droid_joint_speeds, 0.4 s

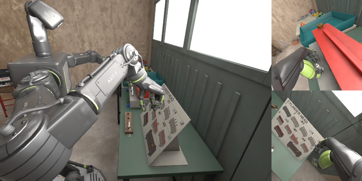R joints 103 81 -77 125 81 -83 44, 414 -327 1135, -1 0 -100, 100 1 -1, 25, tips 15 27 124, 24 67 126, 6 67 125, -10 40 66, -21 39 60. L joints 89 54 -107 85 50 -74 124, 585 421 921, 26 -7 -96, -25 -97 0, 35, tips 17 -19 125, 23 -69 125, 6 -70 125, -10 -40 66, -21 -39 60. Torso joints 450. Base. Camera 204 -731 1403, 32 86 -40, 94 -34 3

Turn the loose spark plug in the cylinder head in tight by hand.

[0.00, -0.01, 0.00, -0.01, 0.00, 0.00, 0.01, 0.74, 0.000, 0.000, 0.000, 0.000, 0.000, 0.000, 0.000, 0.000, 0.000, 0.000, 0.000, 0.000, 0.000, 0.000, 0.000, -0.04, -0.05, 0.08, -0.24, 0.16, -0.11, 0.07, 0.73, -0.003, -0.011, -0.002, 0.000, 0.000, 0.000, 0.000, 0.000, 0.000, 0.000, 0.000, 0.000, 0.000, 0.000, 0.000, 0.000, 0.000, -0.001, -0.002]
